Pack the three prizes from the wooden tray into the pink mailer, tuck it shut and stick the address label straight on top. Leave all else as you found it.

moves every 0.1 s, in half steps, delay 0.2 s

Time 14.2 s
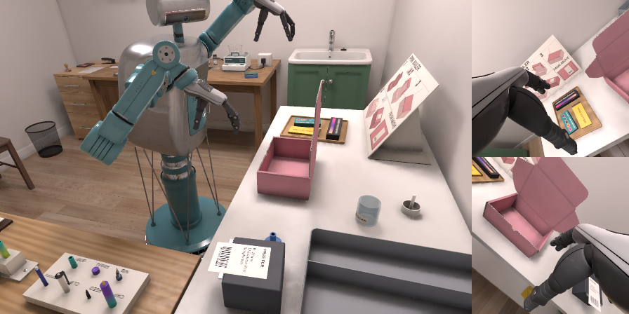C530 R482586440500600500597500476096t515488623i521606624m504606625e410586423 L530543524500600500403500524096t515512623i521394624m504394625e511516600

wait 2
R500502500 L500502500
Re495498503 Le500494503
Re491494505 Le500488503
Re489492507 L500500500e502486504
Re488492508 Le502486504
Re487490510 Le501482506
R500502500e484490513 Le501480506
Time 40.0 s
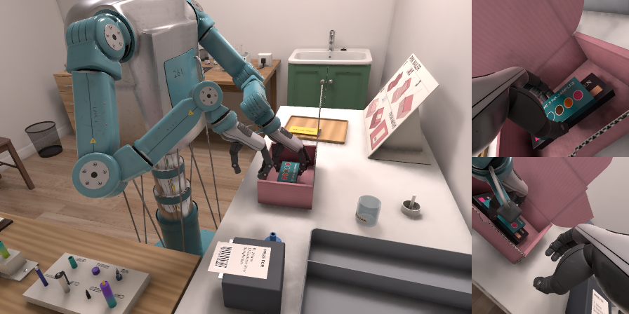C530 R504605411494600502598507482044t515517624i521576625m504576625e426584380 L535627443500600500404500527050t515487625i521422625m504421625e507578524

L500502503t501491499i500505499m500503499
Lt500497500i500502500m500501500
L500500500t500501500i500499500m500499500
L500494500t500501500i500499500m500499500
L499472502t500502500i500498500m500498500
L500446503t500502500i500498500m500497500
L503426512500504500500t500506500i500494500m500494500
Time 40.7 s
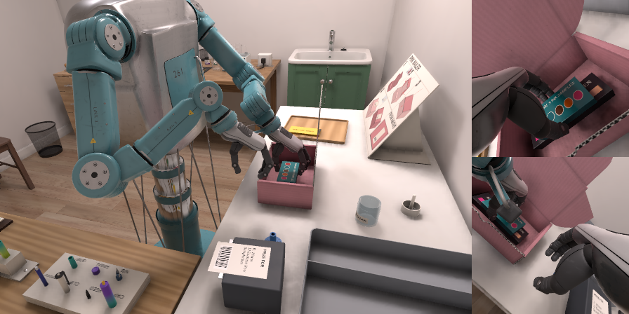C530 R504605411494600502598507482044t515517624i521576625m504576625e426584380 L534626444500600500404500527054t515488625i521420625m504419625e508578524

L507422526500510500500t500509500i500490500m500491500e530474529
L509446543500522500500t500507500e533478557
L514474557500534500500e526482582
L513492567502540501500e519486597
L515496571500540500500e514480601
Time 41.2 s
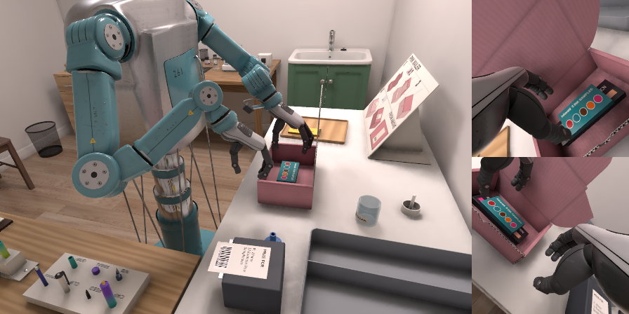C530 R504605411494600502598507482044t515517624i521576625m504576625e425584380 L536610452501600500409501541072t515497625i521410625m504410625e515573536

L515500571500540500500
L515498571499538502500
L515498571500538503500
L517498572502540501500
L518500571500540500500
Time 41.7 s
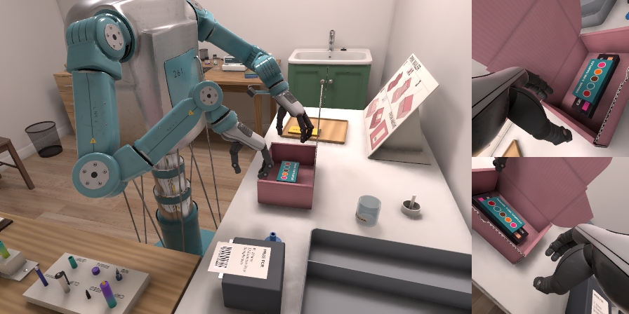C530 R504604411494600502598507482044t515517624i521576625m504576625e426584380 L540609469500600499427501569073t515498625i521409625m504410625e517568557

L518502571500538500500
L519504569502538501500
L521504570502540501500
L522508569499540502500
L525510568499540502500
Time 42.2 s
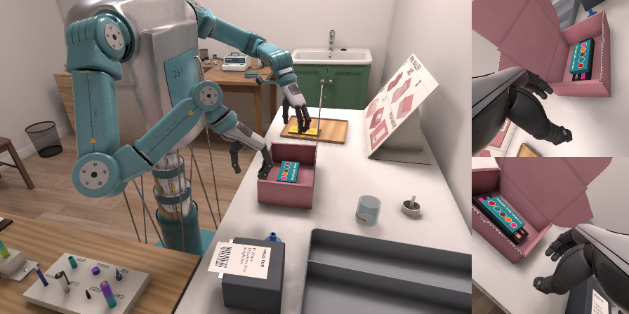C530 R504604411494600502598507482044t515517624i521576625m504576625e425584380 L545609490500600500460500592073t515498625i521409625m504410625e514555580

L526512567500540500500
L529512566500540500500
L530514565500540500500
L529516566502540501500
L527518565502540501500
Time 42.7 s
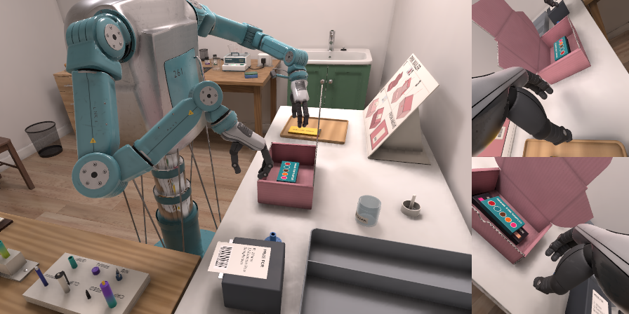C530 R504604411494600502598507482044t515517624i521576625m504576625e426584380 L553612508500600499495501600073t515498625i521409625m504410625e511550587

L530518562500540500500
L528518561500538500500
L526516557501536498500e516500480
L521512545501528498500e515496481
L514508527501518498500
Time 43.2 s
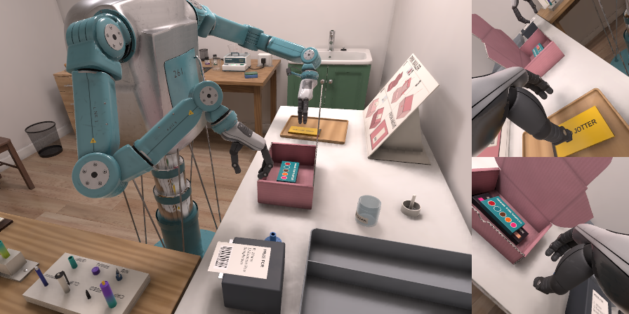C530 R504604411494600502598507482044t515517624i521576625m504576625e426584380 L560617524499600499530501596073t515498625i521409625m504410625e514551583

L506504512
hold
hold
hold
L500526500
L498552499500502500500
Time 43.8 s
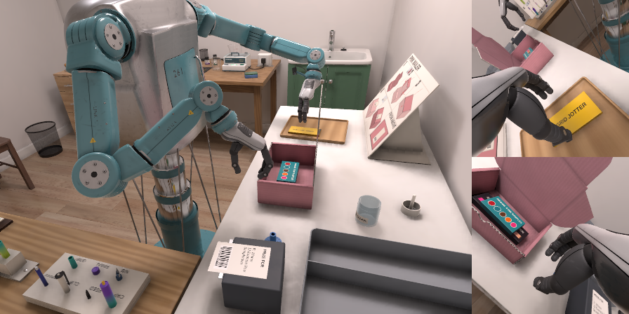C530 R504604411494600502598507482044t515517624i521576625m504576625e425584380 L562618528500600500537500593073t515498625i521409625m504410625e515551582

L500564497
L500558497
L498548499
L500534500
L500518500
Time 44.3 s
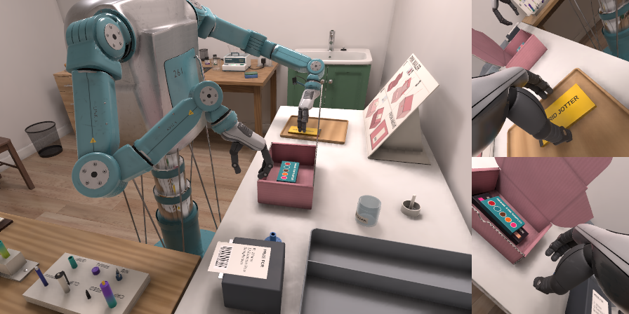C530 R504605411494600502598507482044t515517624i521576625m504576625e425584380 L561630527500600500538500592073t515498625i521409625m504410625e515557577

hold
hold
L500504503t500497500i500503500m500503501
L500502503t500492500i500508500m500509501
Lt500488500i500512500m500512500
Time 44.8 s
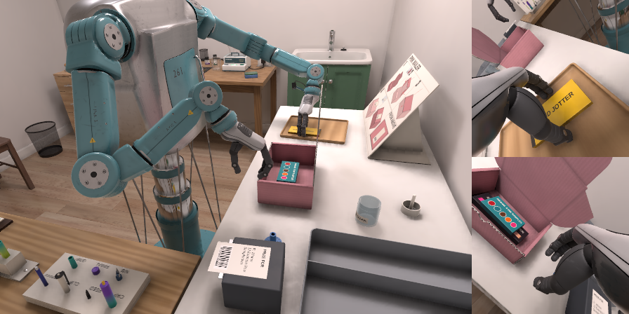C530 R504604411494600502598507482044t515517624i521576625m504576625e425584380 L561633527500600499538500592073t515498625i521409625m504410625e515558575

L500498503t500489500i500511500m500512500
L499480502t500491500i500505500m500505500
L497458498500498500500t500500499i500501500m500500499
L493452487500488500500t500496500i500503500m500501500
L487460474500478500500t500492499i500506499m500503499
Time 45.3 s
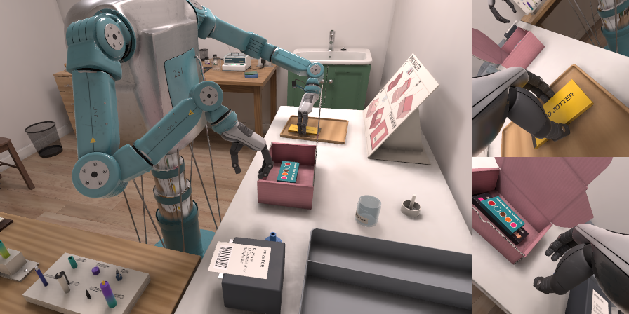C530 R504605411494600502598507482044t515517624i521576625m504576625e425584380 L561630527500600500538500593055t515490625i521420626m504420626e515558576

L482472462499470502500t500490499i499506499e488482531
L478478454499464502500t500488499i499508499m500505499
L477478451499462502500
L476478453500462500500
L476480453500462500500
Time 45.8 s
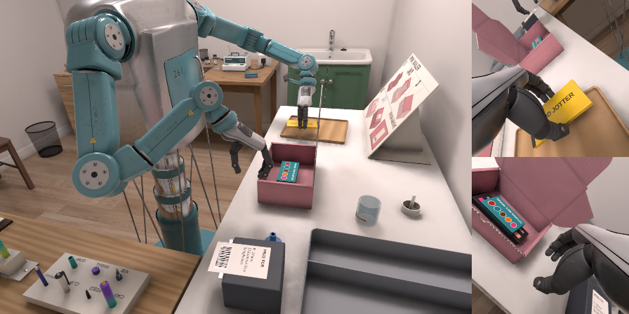C530 R504605411494600502598507482044t515517624i521576625m504576625e426584380 L557622519500600500514500599054t515489624i521421625m504420625e512553584

L477480451500462500500
L477478451500460500500
L477480451499460502500
L477482451497462500500
L479486450497462500500
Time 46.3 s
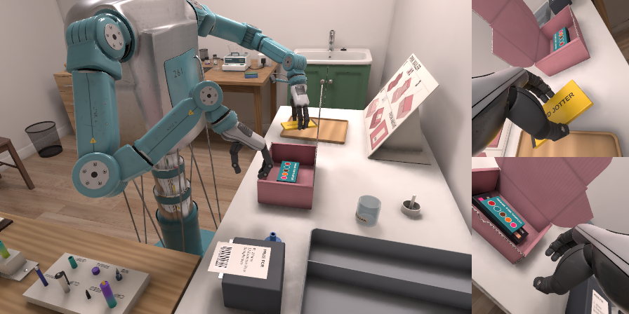C530 R504604411494600502598507482044t515517624i521576625m504576625e426584380 L551616505500600501475499597054t515489624i521421625m504421625e511550587

L478488447500462500500
L479488443500462500500
L479486430500460500500
L478488419500460500500
L479492411498460499500
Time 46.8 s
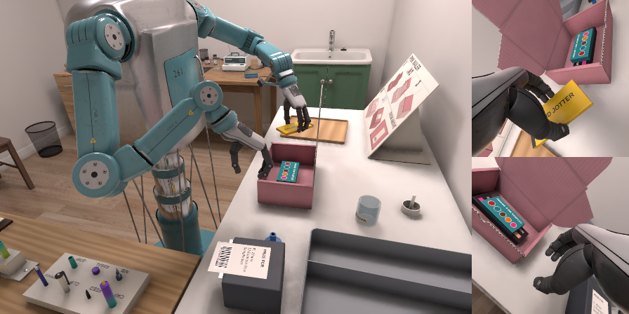C530 R504604411494600501598507482044t515517624i521576625m504576625e426584380 L545613492500600500447500585053t515489624i521421625m504421625e512555583

L478498409498462499500e517546401
L480500407500462500500e515540392
L480500407500462500500e508536384
L478500409500462500500
L480500410501462498500
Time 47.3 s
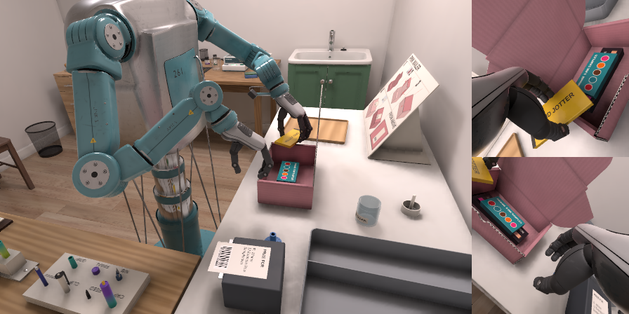C530 R504604411494600501598507482044t515517624i521576625m504576625e426584380 L540611468500600500420500561053t515489624i521421625m504421625e516567559

L480500413501464498500
L481500418500466500500
L486500438498474499500
L492500463498484499500
L497500485
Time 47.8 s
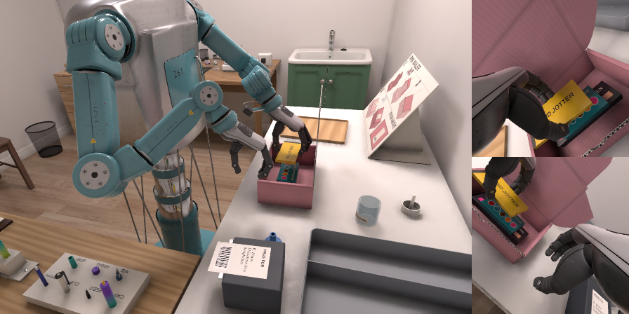C530 R504604411494600501598507482044t515517624i521576625m504576625e426584380 L534611444500600500404500530053t515489624i521421625m504421625e512573524

hold
L500500500
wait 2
L500520500
L502540501e495506503
L502548501
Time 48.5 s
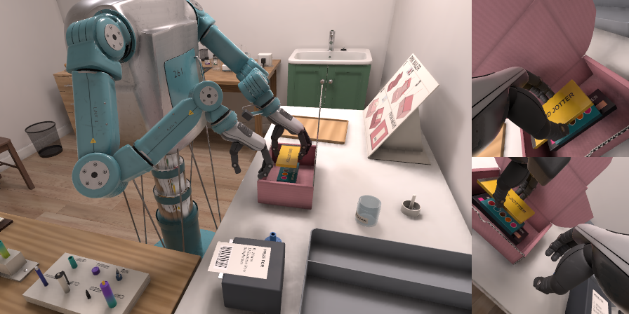C530 R504604411494600502598507482044t515517624i521576625m504576625e426584380 L534612442500600499404500527053t515489624i521421625m504421625e511574522

L500544500
L498534499
L500524500
L500514500
hold
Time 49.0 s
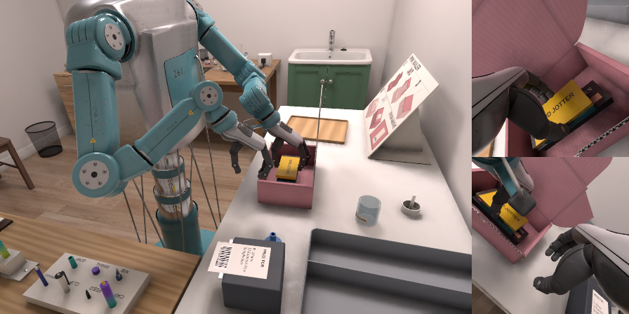C530 R504605411494600502598507482044t515517624i521576625m504576625e425584380 L534622442500600499404500527053t515489624i521421625m504421625e509576522

hold
L500500500t501491500i500506500m500503500
Lt500497500i500502500m500501500
L500498500t500501500i500499500m500499500
L500496500t500501500i500499500m500499500
L500482500t500502500i500498500m500498500
L500466500t500502500i500498500m500497500
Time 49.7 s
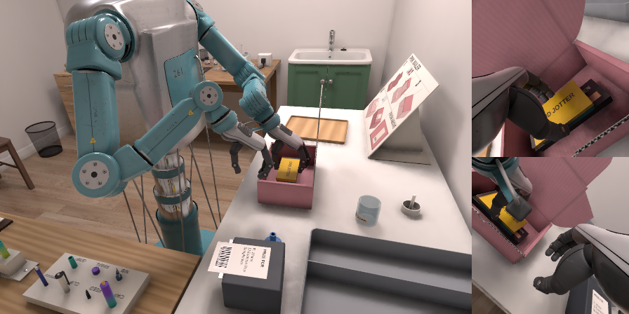C530 R504605411494600502598507482044t515517624i521576625m504576625e425584380 L534623442500600499404500527056t515491624i521420625m504420625e508576523

L500448500t500505500i500493500m500493500
L500440500t500504500i500493500m500493500
L500446500e518478494
L500462500
L500480500t501500500i500499500
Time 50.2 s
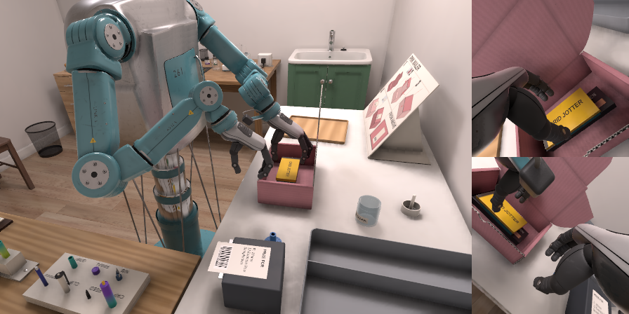C530 R504604411494600502598507482044t515517624i521576625m504576625e425584380 L534612442500600499404500527068t515495624i521413626m504412625e512573522

hold
hold
hold
B498496501
B491486504
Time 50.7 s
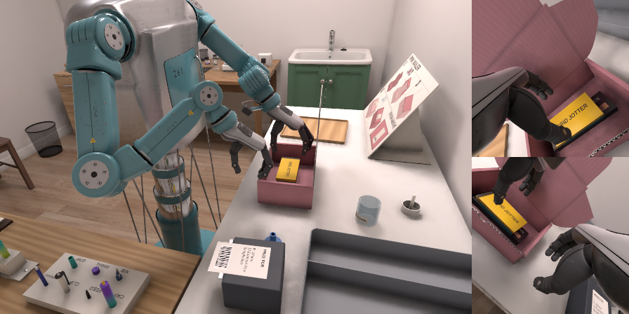C530 R504604411494600502598507482044t515517624i521576625m504576625e425584380 L534608442500600499404500527069t515496624i521412626m504411625e512572522

B484474508
R495500496500500500500 B480466509
B481468509
B487478506
hold
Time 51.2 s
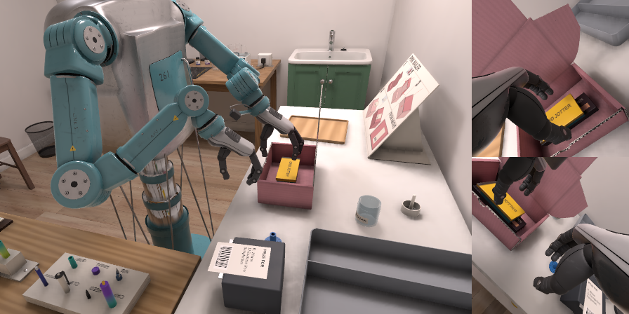C530 R495604403493600501598507484044t515517624i521576625m504576625e419584373 L524608435500600499403500525069t515496624i521412626m504411625e503572515

hold
R503500502
hold
hold
hold
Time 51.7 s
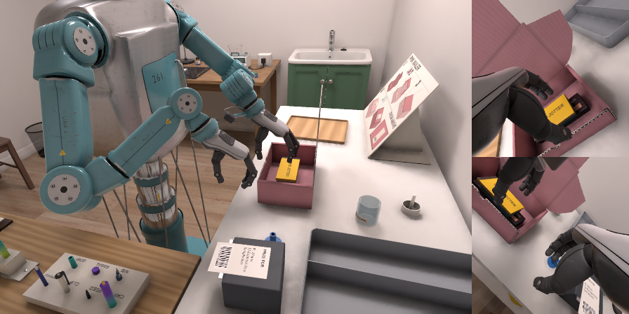C530 R493605402493600501599507485044t515517624i521576625m504576625e416584368 L522608433500600499403500524069t515496624i521412626m504411625e498572512

hold
L509494517497500500500t500495500i500503500m500504500
L517488539495500503500t500489500i500509500m500510500
L530480568491500505500t500488500i500511500m500512500
L541474586487500507500t500497500i500502500m500501500
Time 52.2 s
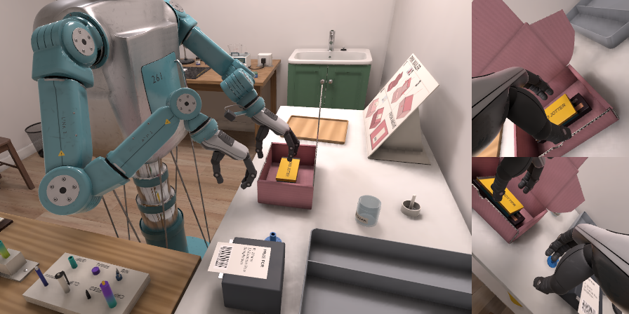C530 R493605401493600501599507485044t515517624i521576625m504576625e416584368 L523607435500600498403500524065t516493624i521413626m504413625e498572513

L546472596485500509500t500493500i500504500m500501500e511490611
R504498498 L546470596485502509500t500498500i500503500m500502500e505482612
R522490492507502498500 L545470597487500507500t500499500i500503500m500502500e498478608
R544478484515506497500 L547472599487500507500t500495499i500505499m500505499e490476605
R570466474524510496500 L548472597484500508500t499500500i500501500m500501500e486472601
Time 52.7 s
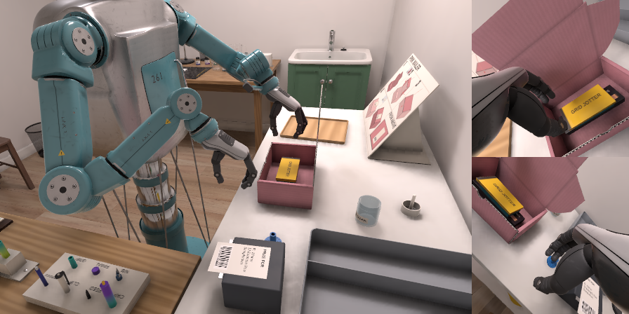C530 R494604401494600503599507484044t515517624i521576625m504576625e417584368 L535599460493599485403497525046t516483624i521423626m504422625e501569544

R589456469528512494500 L548470597484500508500t500496500i500503500m500501500
R597452465532512492500 L548470597485500509500t500502500i500499500
R596454464533512491500 L553470591484500508500i500499500
R593462464533510488500 L561474564478500505500t500502500
R587470467532506485500 L568480534470500502500
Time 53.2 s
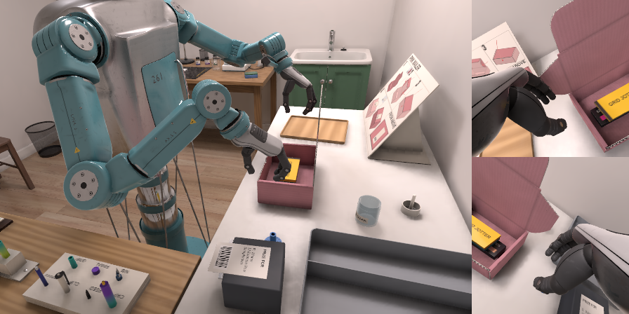C530 R517593394500596529597507476044t515517624i521576625m504576625e432581369 L548591485486595471404494526043t515482624i521425625m504423625e496561568

R580482474532504482500 L570488502467500499500
R574494485528504481500 L565496483468498498500
R559508506518502487500 L543506465480498499500
R541516525 L521514458
R521514522 L508512471
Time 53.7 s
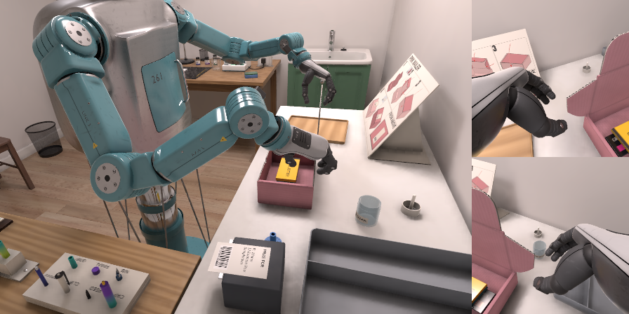C530 R538588390513584553597501474044t515517624i521576625m504576625e442579373 L564589485485584448404499526044t515483624i521424625m504423625e496562567

R505506509
hold
L497500500
hold
R500506503t500505500i500496500m500495499 L497506498t500495500i500505500m500505500
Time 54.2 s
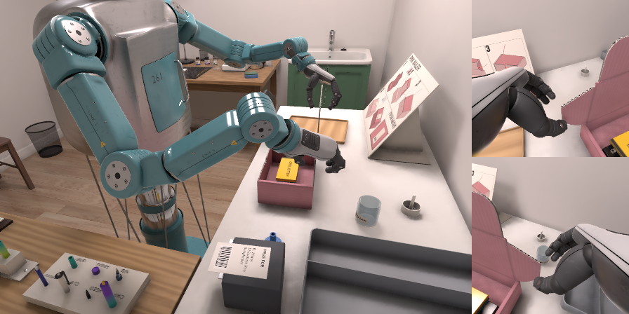C530 R541590393514584553597500474044t515517624i521576625m504576625e444580375 L565590481485584448403500526044t515483624i521424625m504423625e497563563

R501514508m500495499 L493514492
R502520514i500496500m500495500 L492520488i500505500m500505500
R503520512t500504500i500496500m500496500 L494520488t500496500i500505500m500505500
R503520512i500496500m500496500 L496518489i500505500m500505500
R501518511t500503500i500496500m500495500 L496518489t500497500i500505500m500505500
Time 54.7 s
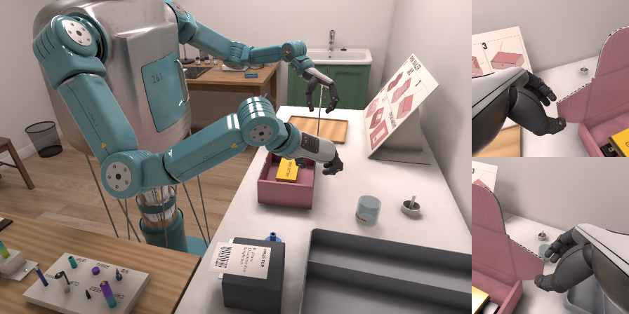C530 R541593395514584553597500474035t515522624i521572625m504571625e444581377 L564593479485584448403500526034t515478624i521429625m504429625e497564563

R501518511t500503500i500496500m500496500 L497518490t500497500i500505500m500505500
R503516510t500503500i500496500m500496500 L497516490t500496500i500505500m500505500
R504516508t500504500i500496500m500496500 L497516490t500496500i500505500m500505500
R504514508i500496500m500496500 L497516490t500496500i500505500m500505500
R501512508t499504500i500496500m500496500 L498512493t500496500i500505500m500505500
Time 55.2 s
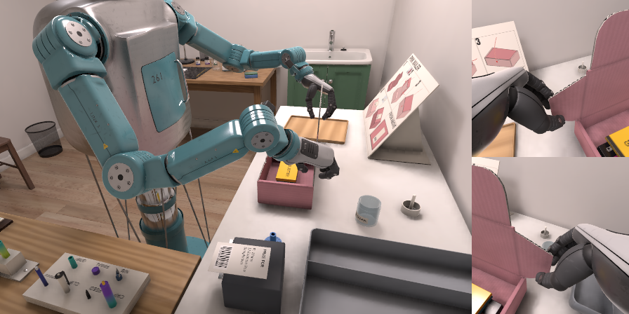C530 R542598398514584553597500474023t516527624i521565625m504564625e443583379 L563598476485584448403499526020t516473624i521438625m504437625e496567561

Rt499504500i500496500m500496500 Lt500496500i500506500m500505500
Rt500504500i500496500m500496500 Lt500496500i500506500m500505500
Rt500504500i500496500m500496500 Lt499496500i500506500m500505500
R499500502500504500500t500504500i500496500m500496500 L498500499498494499500t499496500i500503500m500505500
R495500503500512500500t500504500i500496500m500495500 L493500499498486499500t500495500i500500499m500505500
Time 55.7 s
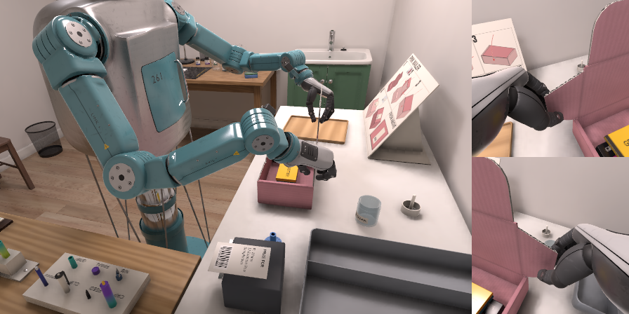C530 R542599399514584553597500474011t515532624i521559625m504558625e443583380 L562600476485584448403500526007t516467624i521446626m504445625e496568560

R489500504500522500500t500504500i500495500m500495500 L486500502500476500500t500495500m500503500
R484500508500532500500t500504500i500495500m500495500 L480500502502468501500t500495500m500500499
R480500509500538500500t500504500i500495500m500501500 L479502501500464500500t500497499i500503500m500502499
R481500511500538500500t500502499i500499499m500499499 L480502499500462500500t501494498i500507499m501505498
R483500512500538500500t501505498i500498498m500497498 L480500497500460500500t502492497i499509498m501507497e482526481
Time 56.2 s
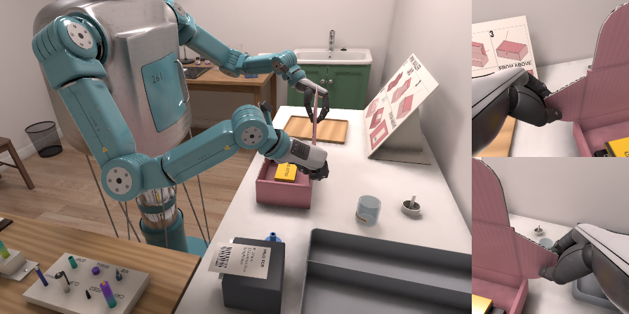C530 R540600400524584549590500456002t515537625i521553625m504553626e439587383 L560600476496584446400500507002t515463625i521446625m504446626e493571560

R483500515500540500500t502508497i500496498m500494497e485518534 L478500495500460500500t502491497
R483500518500540500500t502509497e490512528 L478500493500462500500t502489496m500508496
R487500520500538500500m501493497e497508520 L477502490500462500500i500505498
R487500523500538500500t503508498e504502511 L477502487500460500500t503490497
R486500527500538500500t504507498e511498506 L475502483499460502500
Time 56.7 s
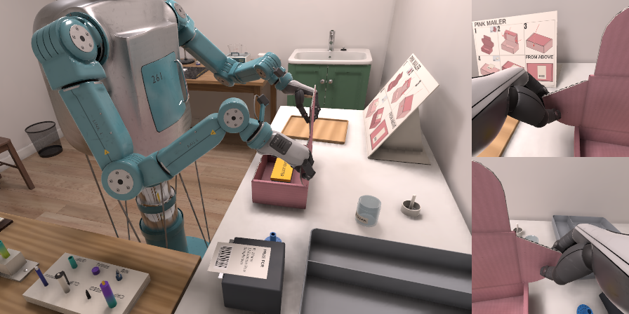C530 R535599402541584536566500425000t513539623i521551625m504555626e434592393 L555599476518584449405501468000t513462624i520450625m504446626e487580554

R489502530500536500500t505506498i499496498m500492496e517496508 L473502479499464502500
R491504531500534500500e520496513 L475504477500468500500
R490506535500528497500e514500521 L473506473500472497500
R489508542499520494500i499494497m500495498e499508530 L469510468498480493500
R486516543497512485500e478514528 L467516468496490486500
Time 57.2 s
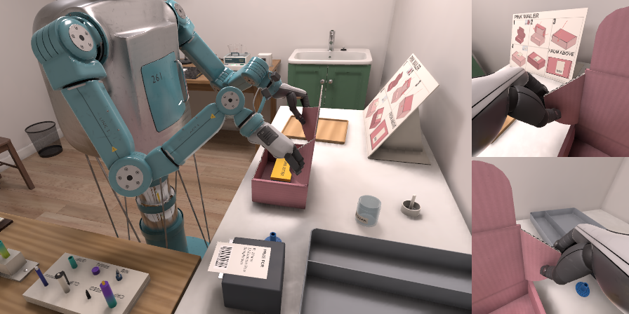C530 R532599407551583522541499409000t515539623i521553625m504553625e436592394 L550599473533583456419501441000t514462624i521449626m504449625e485585543

R482522539494504475500m500498499e455520515 L466524475494496475500t502490497i499508497m500503499
R479528529492500468500e440520501 L468530482492500468500
R480532522490498464500t500508498i500493498m500501501 L470534489490502464500t500489496m500500501
R482534516489496463500t499507498i500492498m500500501 L475536496490502464500
R482538513489496463500 L478538498490502464500t498490497i500510496m501501499
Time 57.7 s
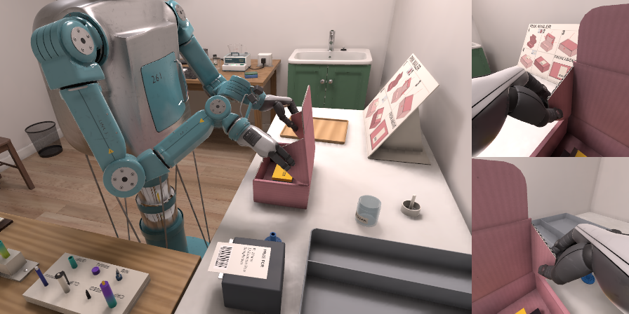C530 R528603415571569512531485406000t518538624i520556625m504550623e425596398 L542603468556569454427515434000t518463624i521446626m504452624e475591541

R484540510490498464500 L480540499492502463500e471508520
R485542506490498464500 L483540502492504463500
R489538504491496470500 L488536503492504468500
R492532504493496477500t497506498m500499499 L490528500496504476500
R496522502496498486500 L494518498498502486500
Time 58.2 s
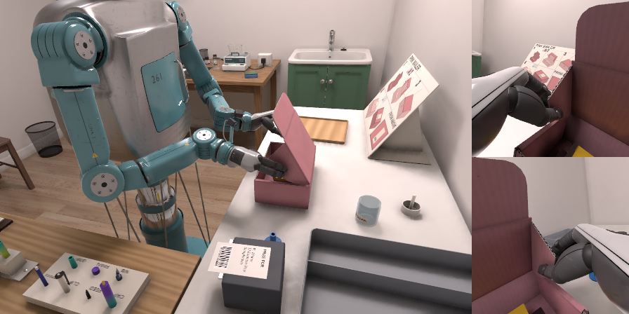C530 R524609416589545507524468408000t518539624i521557626m504550624e415598398 L538610470573545449434531432000t518463625i522446626m505452624e468593546

R499514502 L498512496499502494500t496490496i498511496m500500501
R500510500500498500500 Lm500501500
hold
R502508501499498502500t495506498 L500504497
hold
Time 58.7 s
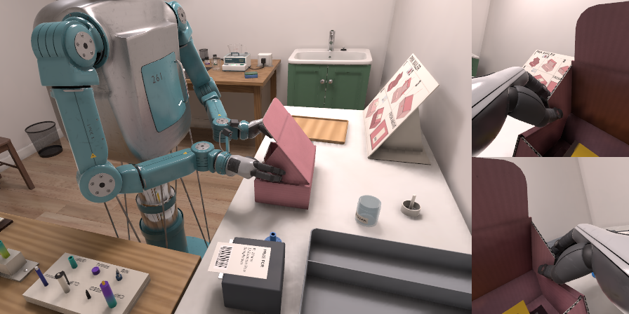C530 R523611416593536507521464409000t518538624i521556626m504549624e413598397 L537612470577536448437536431000t517463624i521446626m505453624e466594546

Rt496505499i500493498
Rt499502499i500498499 L500508497501502498500
R502506501t501500500i500501500m500501500 L498514496500502497500
Rt500499500i500501500m500502500 L497516498500502497500
R499502502t500498500i500502500m500503500 L497518498501502496500t495490497
R482496503t500497500i500502500m500503500 L497520498
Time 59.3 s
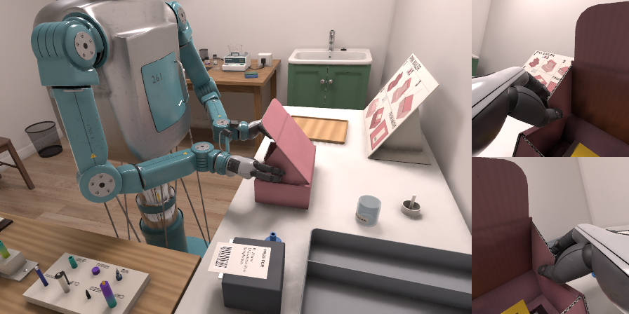C530 R523612417593536507521464409001t518537624i521558626m504549624e413598398 L537612470578534447437537431000t517463624i521446626m505453624e465594545

R463492504499498502500t500494500i500506500m500508501e473496486 L497520498501502498500
R459490503498494503500t499489500i500511499m500515501e469492475 L498516499501502498500
R467486497495490506500t498484500i500514499m500518501
R479480491491480508500t498482500i500515499m500516501
R487476487487474513500t498485500i500513500m500516501
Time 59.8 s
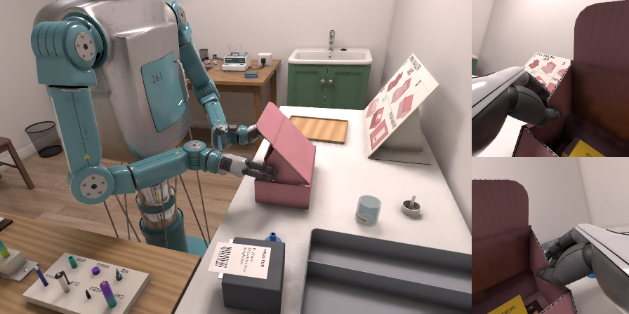C530 R516610418592538510525463410021t517529624i521567626m504562624e406596393 L536614470579530446439538431000t517463625i521446626m505452624e465594544

R492474484486470514500t499492500i500508500
R495472483486468514500m500507500
R497472482486468514500t500499500
R497472482484468513500
R497470485484468513500
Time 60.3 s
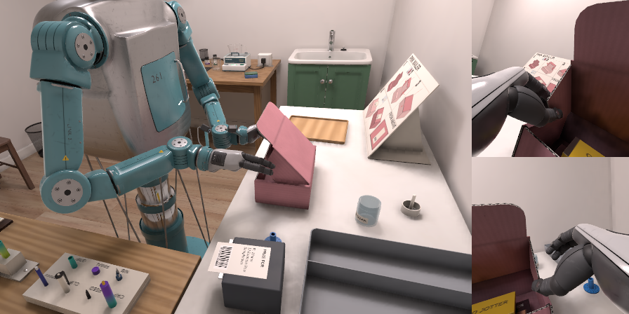C530 R512604415582551527551458425054t515512624i521582625m504581625e403588374 L536614470579530446439538431000t517463625i521446626m505452624e465594544

R498470486486468514500e520436421
R499472489486468514500e524430425
R499472489485470516500
R500472490485470516500
R502470494486470514500
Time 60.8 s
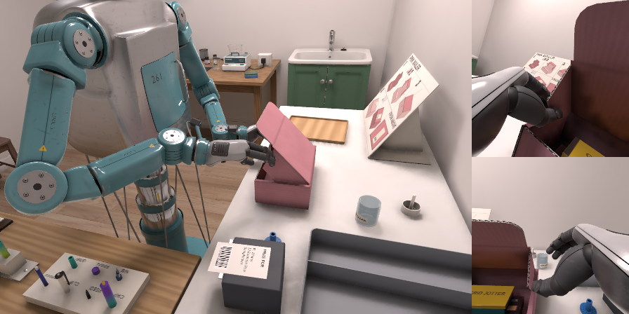C530 R510597412565565540575457449055t515512624i521582625m504582625e408571354 L536614470579530446439538431000t517463625i521446626m505452624e465594545

R504464501487470513500
R507452508487474513500
R514432527488480508500
R521420547491486505500
R529418564490490503500
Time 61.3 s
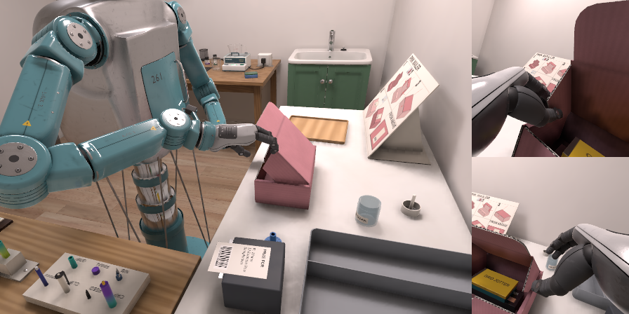C530 R510586413545577544589462476055t515512624i521582625m504582625e417556345 L536614470579530446439538431000t517463625i521446626m505452624e465594545

R535426571490490503500e604500527
R543450581493492502500e612510543
R553478588e608522560
R557506589500498500500
R556522581
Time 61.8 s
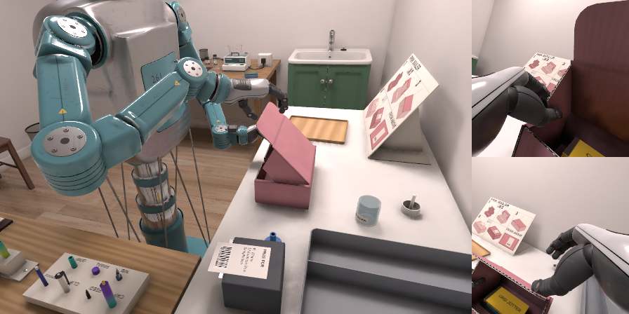C530 R519569431539582542592463487055t515512624i521582625m504582625e443558354 L536614470579529446439538431000t517463625i521446626m505452624e465594544

R544524563500500500500
R530518542
R517510521
hold
hold
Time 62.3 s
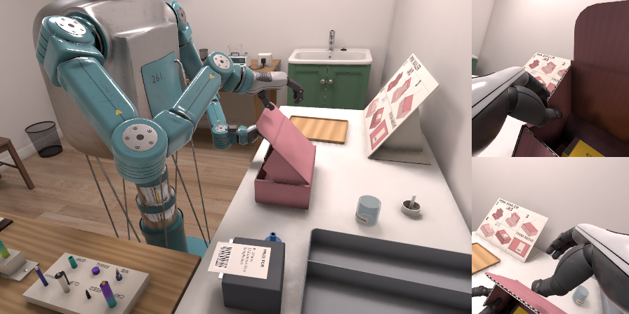C530 R530573447539582542592463488055t515512624i521582625m504582625e455563367 L536614470579530446439538431000t517463625i521446626m505452624e465594544

R501502498
hold
hold
hold
R504502498
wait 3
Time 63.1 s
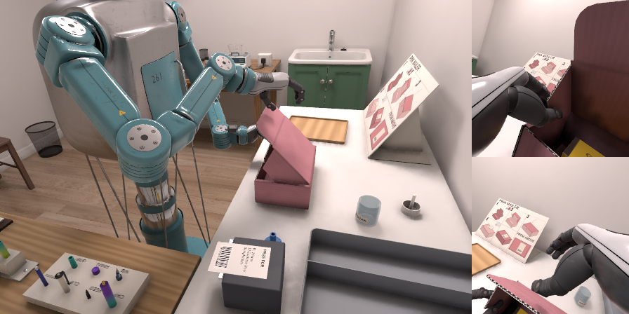C530 R531574448539582542592463487055t515512624i521582625m504582625e456564368 L536614470579530446439538431000t517463625i521446626m505452624e465594544

R486512502 Lt495485494i499516493m500504497
R472522506499502502500 Lt496479491i499520491m500506496
R468530508498502503500 Lt496478491i498520491
R473532509496502505500e492512504 Li499520491m500507497
R479540507494502508500 Lt496479491
